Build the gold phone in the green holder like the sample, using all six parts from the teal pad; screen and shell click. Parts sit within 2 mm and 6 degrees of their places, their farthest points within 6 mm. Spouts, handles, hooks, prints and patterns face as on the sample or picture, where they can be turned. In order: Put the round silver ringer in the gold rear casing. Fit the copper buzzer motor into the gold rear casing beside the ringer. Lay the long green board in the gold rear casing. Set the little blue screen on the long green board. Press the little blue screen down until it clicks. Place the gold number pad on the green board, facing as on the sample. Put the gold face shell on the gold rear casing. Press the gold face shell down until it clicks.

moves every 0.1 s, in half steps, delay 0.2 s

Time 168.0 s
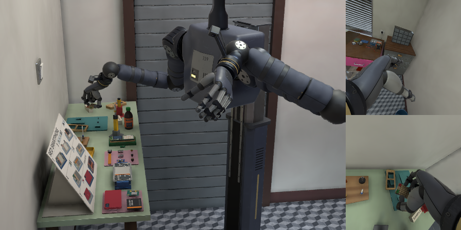C520 R405686774496600499419498558018t517523607i517569608m506544573r490540564l479539558e501660784 L511601542421555473469502595096t515512623i521394624m504394625r487393622l472396602e611611563

R527504410497532518500
R541508411495532518500
R556512414495530516500e518538441
R573518430493528515500e546530446
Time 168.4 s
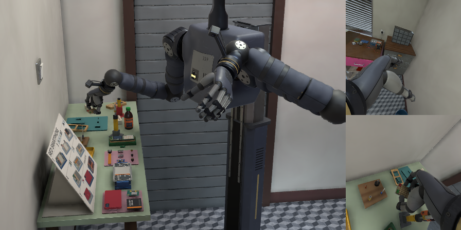C520 R409685752482598500441489580018t517523607i517569608m506544573r490540564l479539558e498669772 L511601541421555473469502595096t515512623i521394624m504394625r487393622l472396602e611611563

R589528453493528511500e585530435
R595540479494526504500e603514452
R594548499494524500500e595492489
R583552514494522494500e581482504
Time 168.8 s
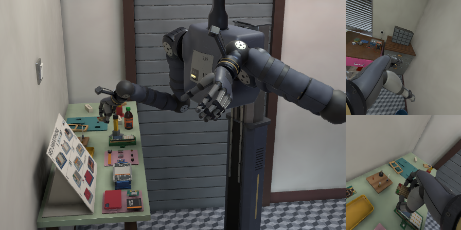C520 R425689737471596501462488592018t517523607i517569608m506544573r490540564l479539558e509677758 L511601541421555473469502595096t515512623i521394624m504394625r487393622l472396602e611611563

R570552519493520488500
R552550518493518484500
R535544515493516484500
R521536510495512488500
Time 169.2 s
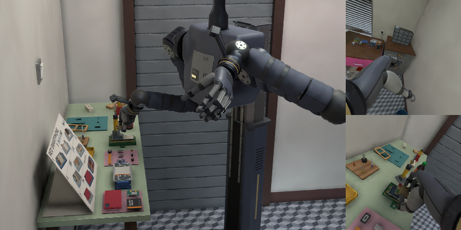C520 R443700739474596501478493597018t517523607i517569608m506544573r490540564l479539558e528674756 L511601542421555473469502595096t515512623i521394624m504394625r487393622l472396602e611611563

R510528505497506492500
R504516504
hold
hold
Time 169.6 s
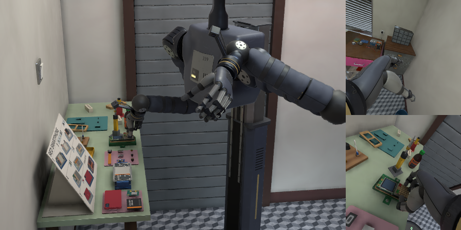C520 R449708741482598499486498599018t517523607i517569608m506544573r490540564l479539558e532674754 L511601541421555473469502595096t515512623i521394624m504394625r487393622l472396602e611611563

hold
R500502500
R498504500500498500500
R498506502
R500506502
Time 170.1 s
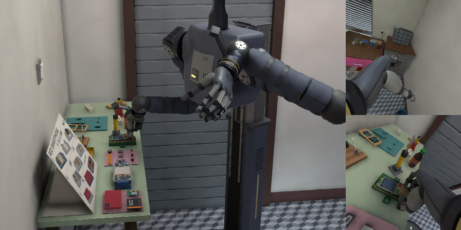C520 R449709741483598499486498599018t517523607i517569608m506544573r490540564l479539558e532674754 L511601541421555473469502595096t515512623i521394624m504394625r487393622l472396602e611611563

R500504500
hold
hold
hold
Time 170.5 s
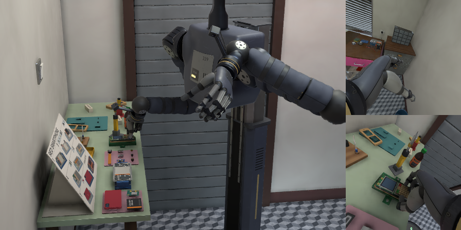C520 R449710741483598499485498599018t517523607i517569608m506544573r490540564l479539558e532673754 L511601541421555473469502595096t515512623i521394624m504394625r487393622l472396602e611611563

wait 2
Ri500499500
Rt500499500i500501500
Rt500497500i500502500
Rt500496501i500504500
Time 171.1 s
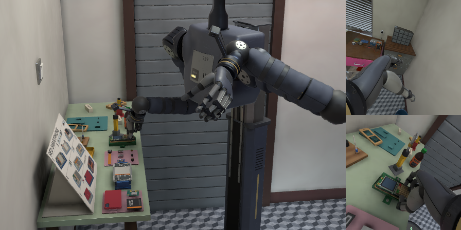C520 R449710741483598499485499599018t517523607i517569608m506544573r490540564l479539558e532674754 L511601541421555473469502595096t515512623i521394624m504394625r487393622l472396602e611611563

Rt500497500
hold
Rt500500499m500500501r500500501l500500501
hold
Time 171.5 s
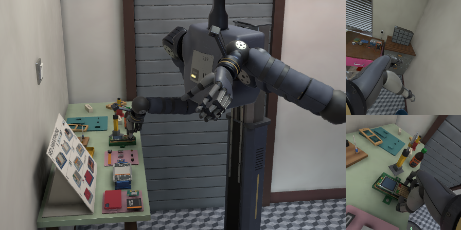C520 R449710741483598499485499599023t517520607i517573608m506544573r490540564l479539558e532674754 L511601541421555473469502595096t515512623i521394624m504394625r487393622l472396602e611611563

Rr500500501
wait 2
R500496500e497494508 L500496500
R500486500e497484508 L500486500e500486500
R500472502e500472504 L500472500e500472500
R500460502e500462500 L500460500e500460498
R500448500e498458500 L500450502e498452498
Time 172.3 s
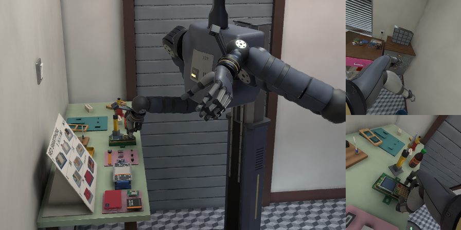C520 R449709741483598499485498599023t517520606i517573608m506544574r490540565l479539559e532672755 L511599541421555473469502595096t515512623i521394624m504394625r487393622l472396602e611610563

R500446500e498458500 L500446502e498452496
R498454500e500460500 L500454500e498456498
R500462500e500460500 L500462500e500460500
R500464500e502460500 L500462500e500462500
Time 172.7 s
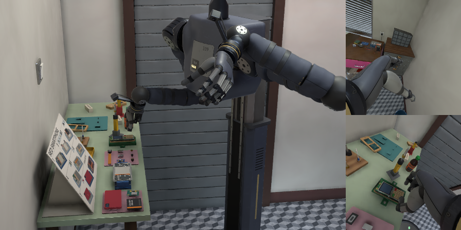C520 R449698741483598499485499599023t517520606i517573608m506544574r490540565l479539559e532663755 L511589542421555473469502595096t515512623i521394624m504394625r487393622l472396602e610600562

R500460500e502460500 L500460500e500460500
R500460500e500460500 L500460500e500460500
R500460500e500460500 L500460500e500460500
R500460500e500460500 L500460500e500462500
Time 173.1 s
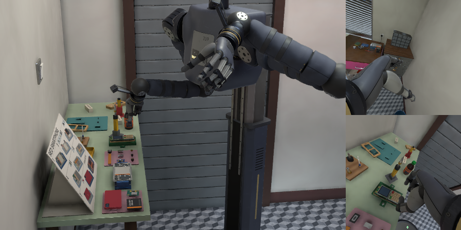C520 R449689741483598499485498599023t517520606i517573608m506544574r490540565l479539559e532654755 L511580541421555473469502595096t515512623i521394624m504394625r487393622l472396602e610591562

R500466500e502458500 L500468500e502464502
R500480500e502464500 L500480500e504474504
hold
hold
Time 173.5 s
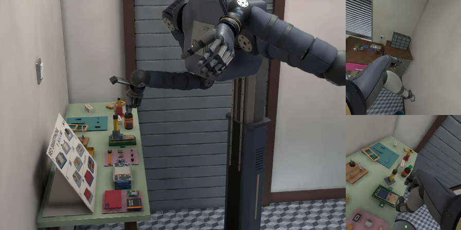C520 R449681741483598499485498599023t517520606i517573608m506544574r490540565l479539559e532645755 L511572541421555473469502595096t515512623i521394624m504394625r487393622l472396602e610583562

hold
hold
hold
R498484502502500502500t499495502i499506501
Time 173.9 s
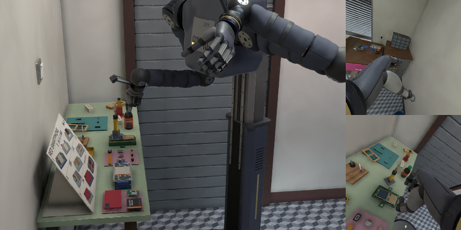C520 R449680741483598499485499599023t517520606i517573608m506544574r490540565l479539559e532643755 L511571541421555473469502595096t515512623i521394624m504394625r487393622l472396602e611581563

R494468504
R481460509504502504500
R465458519506504504500
R442470532506504506500e442514508
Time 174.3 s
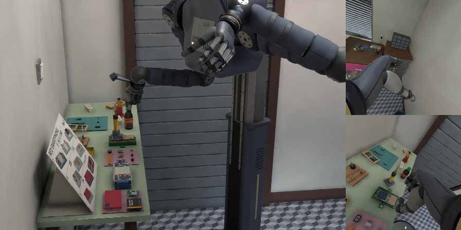C520 R448677742482598500485497599029t516516608i516578609m506544574r490540565l479539559e531644755 L511571541421555473469502595096t515512623i521394624m504394625r487393622l472396602e611581563

R423486544506504506500e435512513
R415504549506506506500e432510509
R415516549504506506500e436508507
R415524549504506506500e440506505
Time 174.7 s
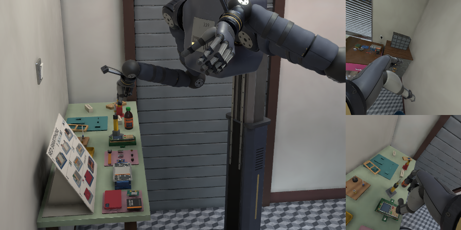C520 R436671749478597505488492599031t516515608i516579609m506544574r490540565l479539559e520646756 L511571541421555473469502595096t515512623i521394624m504394625r487393622l472396602e611581563

R417530548504506506500e442502500
R419536548504508506500e444500498
R421540546505508508500e442500496
R423546544505510508500e441500492
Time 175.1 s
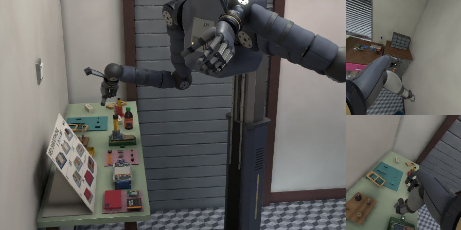C520 R420675758475597509493489599031t516515608i516579609m506544574r490540565l479539559e506648757 L511571541421555473469502595096t515512623i521394624m504394625r487393622l472396602e611581563

R427552544504510506500
R433562539504510506500
R440568533503510508500
R454570524503510508500
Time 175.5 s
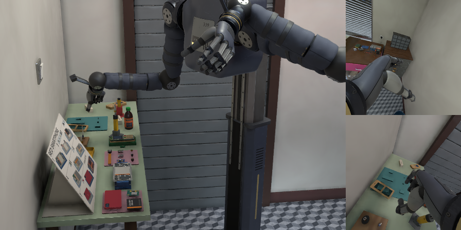C520 R400686770472595515502485599031t516515608i516579609m506544574r490540565l479539559e493648755 L511571541421555473469502595096t515512623i521394624m504394625r487393622l472396602e611581563

R467570517502512506500
R481562509502512506500
R490552505500512506500
R498540502500508504500
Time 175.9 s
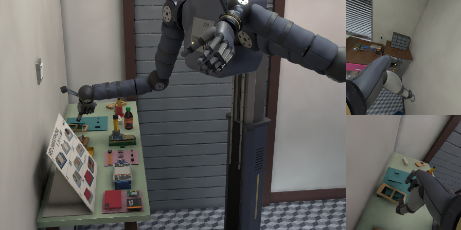C520 R390699776469593518510484598031t516515608i516579609m506544574r490540565l479539559e481647749 L511571541421555473469502595096t515512623i521394624m504394625r487393622l472396602e611581563

R500528500500504502500
hold
R502504500
hold
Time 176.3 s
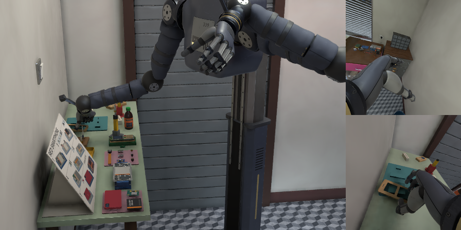C520 R388710777468592521518484597031t516515608i516579609m506544574r490540565l479539559e476647745 L511571541421555473469502595096t515512623i521394624m504394625r487393622l472396602e611581563

hold
R496510502
R492520505502500500500
R492520505
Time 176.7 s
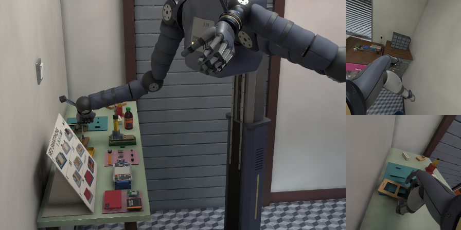C520 R388710777468592521518484597031t516515608i516579609m506544574r490540565l479539559e476647745 L511571541421555473469502595096t515512623i521394624m504394625r487393622l472396602e611581563

R494514502
hold
hold
hold
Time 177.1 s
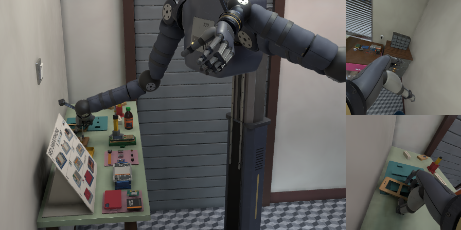C520 R387714778468592522518483597031t516515608i516579609m506544574r490540565l479539559e473646744 L511571541421555473469502595096t515512623i521394624m504394625r487393622l472396602e611581563

hold
Rt500503498i500496498
Rt501504498i501495498
R500502502
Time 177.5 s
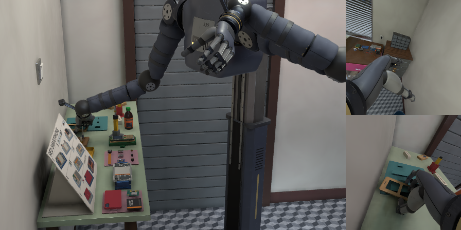C520 R387714778468592522518483597031t516515608i516579609m506544574r490540565l479539559e473646744 L511571541421555473469502595096t515512623i521394624m504394625r487393622l472396602e611581563

Ri500499500
Rt500503499i500497499m500500498r500500498l500500499
Rm500500497r500500497l501500497
Rm500500497
